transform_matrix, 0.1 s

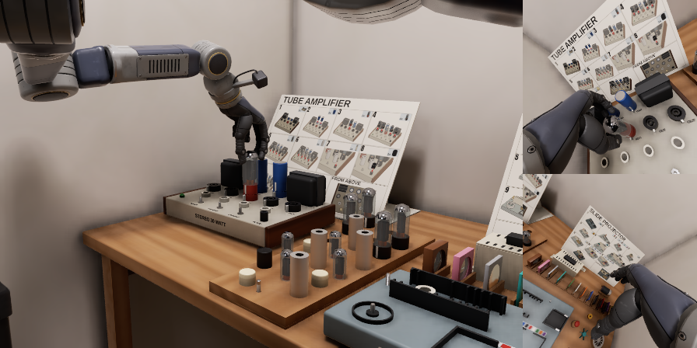R 481 -312 332, 0 0 -100, 100 0 0, 96, tips 15 -12 123, 21 106 124, 4 106 125, -13 107 122, -28 104 102. L 607 393 149, 0 -1 -100, -99 -16 0, 43, tips 15 -18 124, 24 -75 126, 6 -75 126, -10 -41 63, -21 -39 57. Base. Camera -147 -355 342, 71 67 -22, 69 -73 0
right matrix: 0.000 1.000 -0.003 0.481 1.000 0.000 0.001 -0.312 0.001 -0.003 -1.000 0.332; gripper: 0.096; thumb: 0.015 -0.012 0.123; index: 0.021 0.106 0.124; middle: 0.004 0.106 0.125; ring: -0.013 0.107 0.122; little: -0.028 0.104 0.102
left matrix: 0.161 -0.987 -0.001 0.607 -0.987 -0.161 -0.014 0.393 0.014 0.003 -1.000 0.149; gripper: 0.043; thumb: 0.015 -0.018 0.124; index: 0.024 -0.075 0.126; middle: 0.006 -0.075 0.126; ring: -0.010 -0.041 0.063; little: -0.021 -0.039 0.057
base: 0.000 0.000 0.000

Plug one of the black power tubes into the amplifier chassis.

right matrix: 0.000 1.000 -0.003 0.481 1.000 0.000 0.003 -0.312 0.003 -0.003 -1.000 0.332
left matrix: 0.161 -0.987 -0.001 0.607 -0.987 -0.161 -0.001 0.393 0.001 0.001 -1.000 0.160; thumb: 0.015 -0.019 0.124; middle: 0.006 -0.074 0.125; ring: -0.010 -0.041 0.065; little: -0.021 -0.039 0.059
